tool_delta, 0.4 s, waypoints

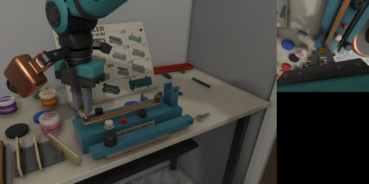R -137 277 472, -1 100 0, 89 1 -45, 18. Camera 379, 0 45 89, 100 0 0

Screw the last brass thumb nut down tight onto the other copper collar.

R496505500499500403482
